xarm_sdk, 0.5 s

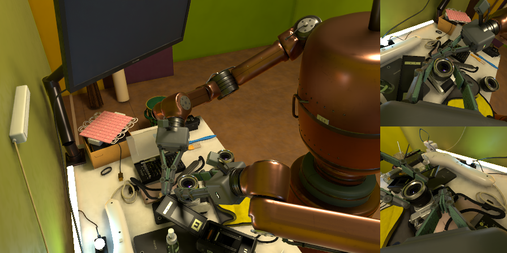R 767 116 812, 36 79 -49, 91 -41 0, 0. L 709 158 851, 44 -67 -60, -84 -55 0, 61. Camera 860 684 1466, -22 -76 -61, -96 29 -2
right.set_servo_cartesian([766.5, 115.7, 811.6, 179.8, -60.7, 65.9])
right.set_gripper_position(0)
left.set_servo_cartesian([708.8, 157.7, 851.5, -179.9, -53.2, -56.8])
left.set_gripper_position(377)

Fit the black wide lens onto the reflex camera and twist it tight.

right.set_servo_cartesian([767.0, 114.6, 798.2, 180.3, -59.3, 65.7])
left.set_servo_cartesian([710.4, 158.4, 846.1, -179.9, -53.2, -63.9])
left.set_gripper_position(305)
